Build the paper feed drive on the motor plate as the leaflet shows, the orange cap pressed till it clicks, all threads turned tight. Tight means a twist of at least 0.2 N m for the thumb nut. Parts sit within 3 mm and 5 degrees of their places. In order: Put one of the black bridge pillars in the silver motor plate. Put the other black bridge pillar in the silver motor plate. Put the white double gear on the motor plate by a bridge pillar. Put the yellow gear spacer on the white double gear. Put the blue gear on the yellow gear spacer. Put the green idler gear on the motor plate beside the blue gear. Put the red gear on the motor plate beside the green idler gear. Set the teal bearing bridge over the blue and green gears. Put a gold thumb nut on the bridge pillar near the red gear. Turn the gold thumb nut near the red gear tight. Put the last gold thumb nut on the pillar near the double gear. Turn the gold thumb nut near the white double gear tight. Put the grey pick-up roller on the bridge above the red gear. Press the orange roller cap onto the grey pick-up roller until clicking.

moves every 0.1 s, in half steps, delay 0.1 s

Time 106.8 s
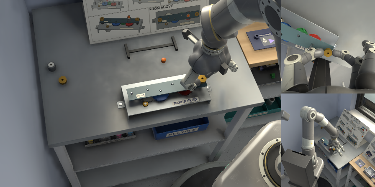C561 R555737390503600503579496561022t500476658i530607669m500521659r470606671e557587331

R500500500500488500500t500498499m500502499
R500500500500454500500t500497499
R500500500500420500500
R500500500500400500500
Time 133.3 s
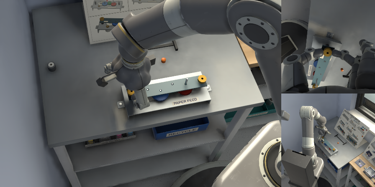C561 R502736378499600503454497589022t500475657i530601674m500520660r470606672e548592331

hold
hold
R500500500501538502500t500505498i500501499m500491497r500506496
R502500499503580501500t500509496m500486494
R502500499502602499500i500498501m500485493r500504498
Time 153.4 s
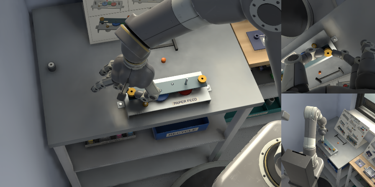C561 R502737378497600502412496548019t500478657i530602673m500519659r470605671e553591337

R500498500500604500500t500504498m500492496r500493503
R500500500500608500500i500498501
R501500502500610500500t500504498i500498501m500493497r500497501
R501500502500612500500r500498501
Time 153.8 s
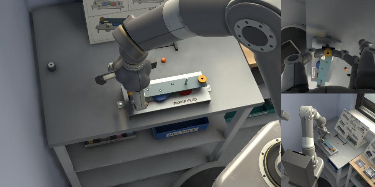C561 R502737378499600504475496597019t500477658i530599675m500519660r470596675e548592330

R500500500500610500500t500503499m500495498
R500498500500600500500t500501499i500501500m500498499r500499500
R500500500500574500500t500499500m500501500r500501499
R500500500500512500500t500498500m500502500
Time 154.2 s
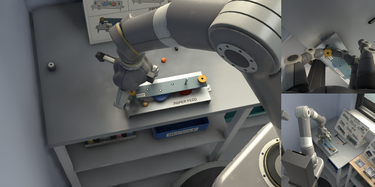C561 R502737378502600503551496586021t500476658i530599675m500520660r470595676e542594323

R500500500500448500500t500497500m500503500
R503500501500408500500
R502500499502390499500t500498500
R500500500500386500500
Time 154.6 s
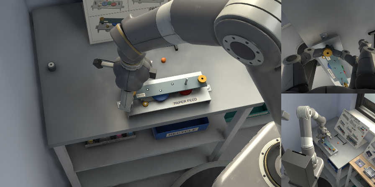C561 R502737378501600504511496599026t500474658i530599675m500523660r470596675e544593326

R498500501500390500500i500507496m500501500r500508496
R500500500500392500500i500516490r500514492
R499498498500394500500i500516489m500501500r500521488
R500500500498396501500i500514490r500517489
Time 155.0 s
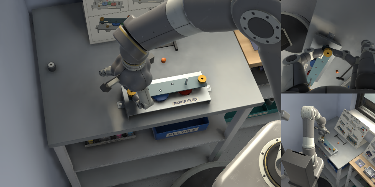C561 R502737378498600504433496574028t500473658i530610669m500524660r470606670e550591333

R500502500498396501500i500509492r500512491
R500500500500396500500i500510492r500507494
R502498499500394500500i500508493
R502500499500396500500
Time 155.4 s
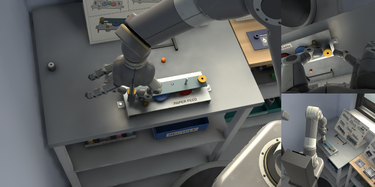C561 R502737377496600501400496502028t500473658i530619662m500524660r470622659e555591340

R500500500500396500500r500502499e511504526
R500500500500396500500
R500500500500394500500i500503497
R501500502500394500500t500503500m500498500
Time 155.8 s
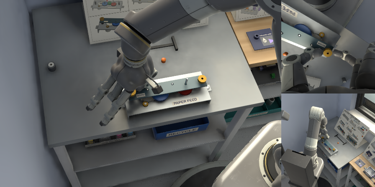C561 R502737377497600498430496429028t500473658i530622659m500524660r470624658e558592346

R500500500499404498500t500503499i500502498m500496498
R500500500500420500500t500503500i500503497m500498500r500502498
R500500500500454500500t500502499i500502498m500496498r500501499
R500500500500486500500t500505498i500498501m500492497r500497502
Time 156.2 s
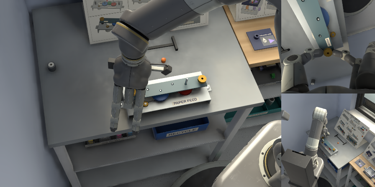C561 R502737377499600496489496401024t500475658i530621660m500522660r470622659e561593352

Rt500505498i500494505m500490496r500493506
Ri500493506m500493497r500492506
R500498500500506500500t500505498i500495504m500492497r500494504
R500500500500534500500t500508496i500496503m500487494r500496503
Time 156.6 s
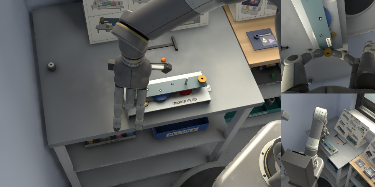C561 R502737377500600496491496400021t500476657i530613667m500520659r470613667e561593352

R500500500500568500500t500509496i500496502r500493504
R500498500500592500500i500497502m500486494r500493504
R500498500500604500500i500498501m500487494r500496503
R500500500500608500500t500508497i500495503r500494503
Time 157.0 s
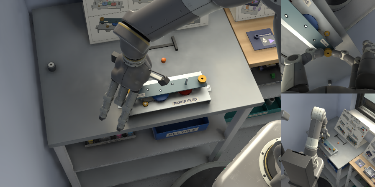C561 R502737377498600497440496420019t500477657i530609669m500520659r470605671e560592349

R501500502500606500500t500507497i500495503m500489495r500495502
R501498502500604500500i500495503r500501499
R500498500500604500500i500496502
R500500500500606500500t500506498m500490496
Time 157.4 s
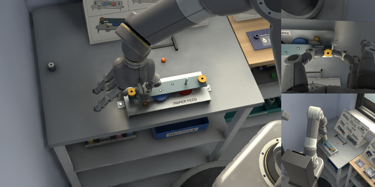C561 R502737377496600500401496489019t500477657i530604673m500520659r470599676e556591343

R501500502500606500500i500497501e478500464
R501500502500604500500i500497501m500491496
R501500502500604500500t500505498i500496501
R501500502500606500500i500496502
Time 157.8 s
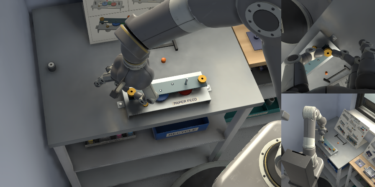C561 R502737378497600503423496564020t500477658i530599674m500520660r470603674e552591335

R501500502500608500500i500496502m500492496
R500500500500608500500
R500500500500610500500
R503500501500612500500t500504498m500494497r500504497
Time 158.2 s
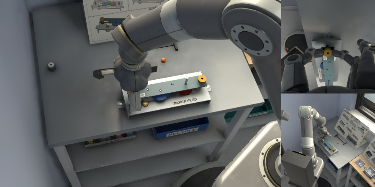C561 R502737378500600504496496600020t500477658i530595676m500520660r470603674e546592329

R503500501500600500500t500501499i500501500m500498499r500502499
R500500500500576500500t500499500m500501500r500501500
R500500500500512500500t500498500m500502500
R500500500500448500500t500497500m500503500
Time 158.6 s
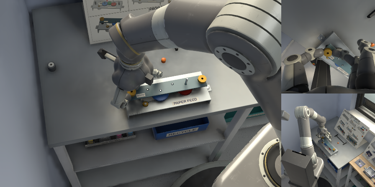C561 R502737378502600503557496582023t500475658i530596676m500521660r470603674e541594323

R501500502500408500500r500499500
R500500500500390500500i500505497m500502500r500504498
R499500498500386500500
R500500500500390500500
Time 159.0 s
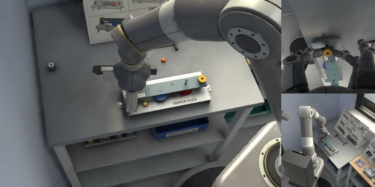C561 R502737378500600504489496599027t500473658i530598675m500523660r470604673e545593328

R500500500500392500500i500513492r500510493
R500498500500394500500i500516490m500501500r500511492
R500498500500394500500i500518488
R500500500498396501500t500501500i500513490r500509493
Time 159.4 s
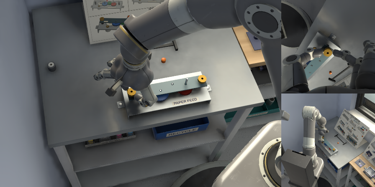C561 R502737378497600503419496558028t500473658i530613666m500524660r470615665e551591335

R500502500498396501500i500509493r500508493
R500500500500396500500e513502525
R502500499500396500500r500504496
R499500498500396500500
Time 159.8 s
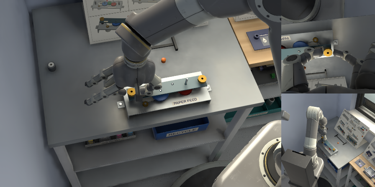C561 R502737377496600500402496482028t500473658i530624657m500525660r470623659e556591341

R501500502500396500500
R500500500500394500500
R500500500500394500500t500502500i500500499m500497500
R502500499500404500500i500499500m500496499r500499501
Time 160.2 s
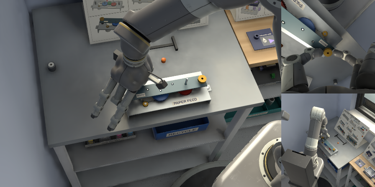C561 R502737377498600497446496416028t500474657i530624657m500525660r470624657e559592348

R502500499500426500500t500503500i500501499m500497500r500501500
R500500500500488500500t500501500m500499500
R498500501500552500500t500502499i500503497m500496498r500498502
R498500501500590500500t500505497i500499501m500490495r500494505
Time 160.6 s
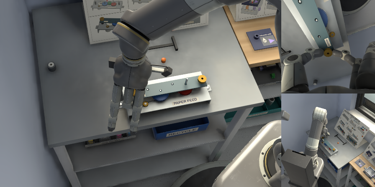C561 R502737377499600496474496404023t500476658i530622660m500522660r470625657e561593351

R500500500500606500500t500508496i500494505m500486493r500492507
R500500500500608500500i500493506r500491507
R501498502500606500500t500508497i500492506m500487495r500493505
R501498502500604500500t500508497i500493505r500494504
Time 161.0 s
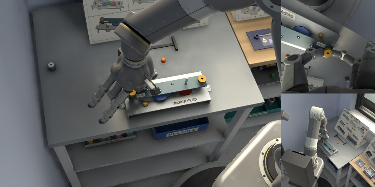C561 R502737377497600498413496451019t500477657i530615665m500519658r470614666e558592346

R500498500500606500500i500496503r500493504
R500498500500606500500i500499501r500493504
R500500500500604500500t500507497m500489495r500493504
R500500500500604500500t500505498m500491496r500492504
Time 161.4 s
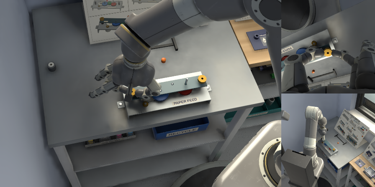C561 R502737378496600501404496529019t500477657i530608670m500519659r470606671e554591339

R500500500500604500500m500492497r500493504e475502463
R500500500500604500500m500493497r500494503
R500500500500606500500t500504498r500495502
R500500500500610500500i500499500m500494497r500497501
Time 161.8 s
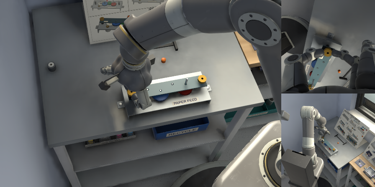C561 R502737378498600503455496589019t500477657i530608670m500519660r470598675e549592332

R500500500500612500500r500498501
R500500500500612500500t500503499m500495498
R500500500502600499500t500501500i500501500m500498500
R500500500502574499500t500499500i500500501m500501500r500501500
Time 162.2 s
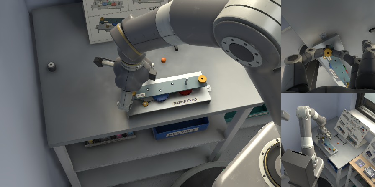C561 R502737378501600503537496593020t500477658i530607670m500519660r470595676e543593325

R500500500500512500500t500498500i500501500m500502500
R501500502500448500500t500496500m500503500
R501500502500408500500
R500500500500390500500m500502500r500499500
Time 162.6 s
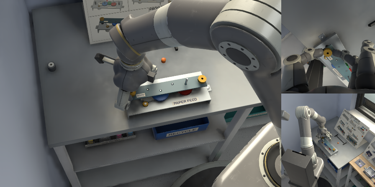C561 R502737378501600504532496595025t500474658i530608670m500522660r470596676e542594324

R500500500500386500500
R500500500500390500500t500501500i500507495r500513493
R500500500500392500500t500501500i500508494m500501500r500520488
R500498500500394500500r500521487
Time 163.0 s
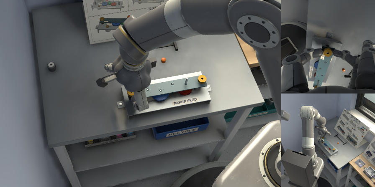C561 R502737378498600504449496586028t500473658i530612668m500524660r470602673e549592331

R500500500499396498500i500505496r500514490
R500500500499396498500i500505496r500509493
R500500500498396501500r500505495
R502500499498394501500i500505496
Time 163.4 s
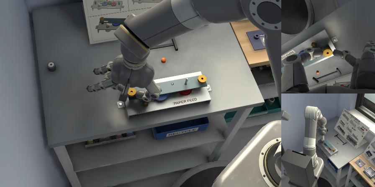C561 R502737378497600501403496522028t500474658i530616664m500524660r470619662e554591338

R502500499500396500500i500505496r500505496
R500500500500396500500i500505496e512504523
R500500500500396500500i500505495
R500500500500394500500i500504496r500505496
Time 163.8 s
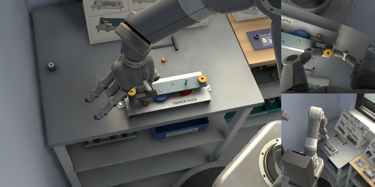C561 R502737377497600498417496445028t500474658i530621660m500524660r470621660e558592345

R500500500500394500500r500503497
R500500500500404500500t500502499i500503497m500496498r500501499
R500500500500420500500t500502500i500504496m500498500r500501499
R500500500500454500500t500503499i500503497m500495498r500498502
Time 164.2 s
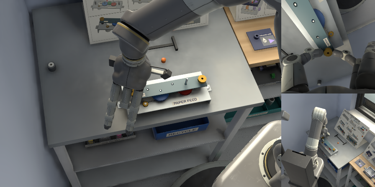C561 R502737377499600497479496402026t500474657i530620661m500523659r470624657e561593350

R500500500500486500500t500506498i500499500m500491496r500493506
Rt500507497i500496503m500489495
Rt500506498i500494504m500491496r500492506
R500498500500506500500t500507498i500496503m500490496r500492506
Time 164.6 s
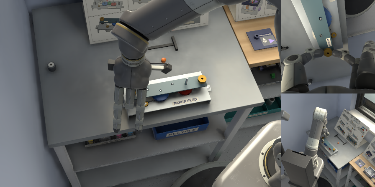C561 R502737377500600496492496400021t500476657i530613667m500521659r470618662e561593352

R500498500500534500500t500508497i500498501m500487495r500492506
R500500500500566500500m500487494r500492505
R500500500500592500500t500509496i500501499m500485493r500492505
R500500500500604500500r500492505
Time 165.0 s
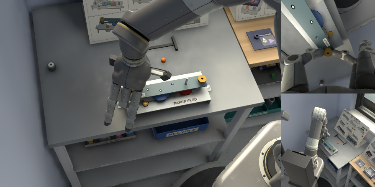C561 R502737377498600497458496409020t500477657i530605672m500520659r470608669e561593350

R500500500500608500500r500492505
R500500500500606500500i500504497m500487494r500494503
R500500500500606500500
R500498500500606500500
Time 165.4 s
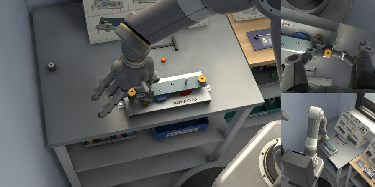C561 R502737377496600499405496469019t500478657i530603673m500519659r470600674e557592344

R500498500500604500500t500507497m500489495r500497501
R500500500500604500500t500506497r500496501
R500500500500606500500m500491496r500496502
R500500500500606500500r500498501
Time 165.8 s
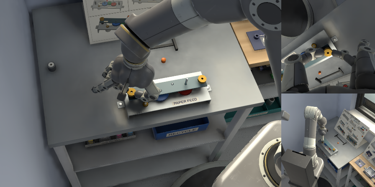C561 R502737378497600502412496547019t500477657i530602674m500519659r470596676e553591338

R500500500500606500500t500506497e473504462
R501500502500608500500m500491496
R497500499500610500500
R496500500502612499500
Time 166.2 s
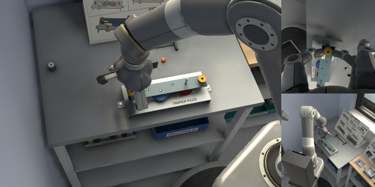C561 R503737378499600503475497597019t500477657i530602674m500519659r470595676e548592331

R498500501502612499500t500505498i500505497m500493497
R500500500500602500500t500502499i500502499m500497499
R496500502500574500500t500499500i500501500m500501500
R499500503499500498500t500497500m500502500
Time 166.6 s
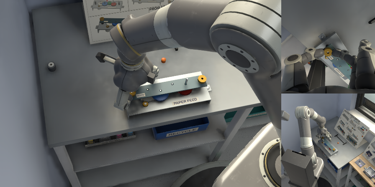C561 R502737378502600503551496586020t500477657i530603673m500520660r470595676e542594323

R501500502500428500500t500497500m500503500
R501500502500394500500i500498501
R502500499500388500500t500498500i500503499r500505497
R500498500500388500500
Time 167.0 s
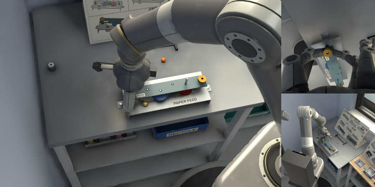C561 R502737378501600504501496600026t500474657i530602674m500523660r470595676e544593327

R500498500500390500500i500508495r500510495
R499500498500392500500i500513491m500501500r500514492
R499500498498396501500i500510493r500515491
R500500500498396501500i500513490r500515490
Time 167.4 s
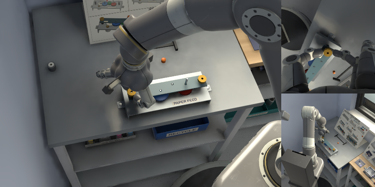C561 R502737377497600503426496567028t500473657i530612668m500524660r470608669e550591333

R501500502500396500500r500512491
R500500500500394500500t500501500i500509492m500499500r500510492
R500500500500392500500t500504499i500503497m500494498r500503498
R502500499500414500500t500501500i500504496m500499500r500503497
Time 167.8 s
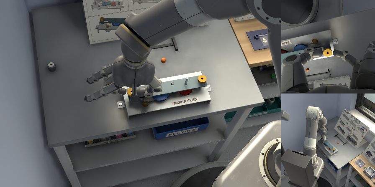C561 R502737377496600500400496492027t500473657i530621660m500524660r470622659e555591341

R500500500500458500500t500505499i500501499m500494498r500497502
R500500500t500500501i500505496m500499500r500501499
Rt500502499i500502498m500495498r500501499
Rt500504498i500497502m500492497r500499501
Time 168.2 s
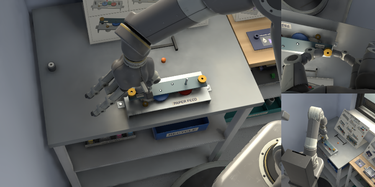C561 R502737377496600499407496463022t500475657i530621660m500521659r470619662e557592344

R500500500500508500500t500508496i500493505m500487494r500496503
R500500500500522500500t500512494i500492506m500480489r500495504
R500500500500532500500t500514493i500492506m500477487r500494504
R500498500500536500500t500516493i500492505m500476487r500493505
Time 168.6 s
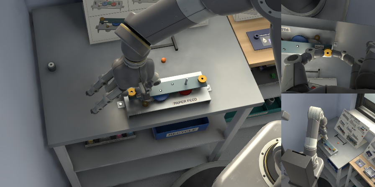C561 R502737377496600499404496474018t500477656i530615665m500518658r470615665e557591343

R498498501500530500500i500492505r500494504
Ri500492505r500493504
Rt500516492i500492505m500476486
Ri500492505r500495503
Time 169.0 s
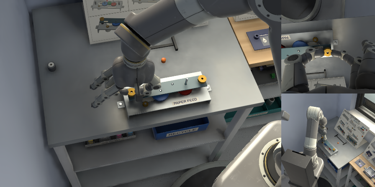C561 R502737378496600500401496490017t500477657i530605671m500518659r470606671e556591342

Ri500493503r500494503
R499500498500508500500
R499500498500524500500
R500500500500534500500i500498501r500496502
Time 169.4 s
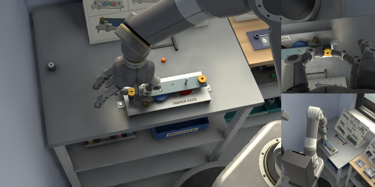C561 R502737378496600500400496494018t500477657i530597675m500518659r470600674e556591342

R498500501500538500500
R498500501500538500500i500498501r500496502
R498500501500538500500
R498500501500532500500
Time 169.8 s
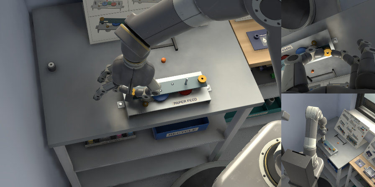C561 R502737378496600501402496521018t500477657i530595676m500518659r470596676e555591340

R498500501500518500500
hold
hold
R498500501500518500500
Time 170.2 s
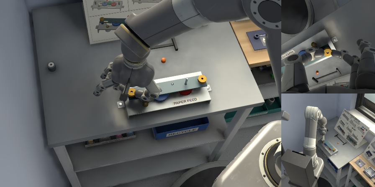C561 R502737378496600501405496531018t500477657i530595676m500518659r470595676e554591339

R498500501500532500500
R498500501500538500500
R498500501500540500500
R498500501500540500500
